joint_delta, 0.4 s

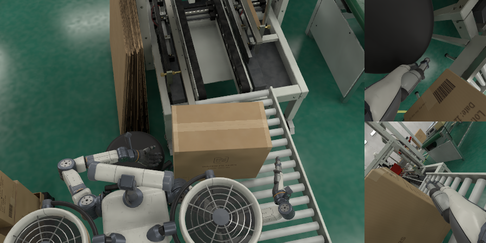R joints -37 39 109 71 -76 100 -152, 127 -577 825, 78 61 -18, 57 -79 -22, 30, tips 56 104 74, 27 144 97, 4 154 102, -18 145 97, -40 122 85. L joints 67 28 -96 107 70 -31 155, 358 -144 665, -12 -99 -8, -26 -5 97, 0, tips 64 -96 79, 23 -82 106, 5 -86 113, -13 -79 106, -32 -70 92. Torso joints 326. Camera -412 -123 2335, 49 -8 -87, -18 -98 -1

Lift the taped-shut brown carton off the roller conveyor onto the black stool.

R515520469489504497499501t500500500i499499500m500500500r500500500l500500500 L489471503487452481541500t500501500i500502498m500503498r500501499l500501499
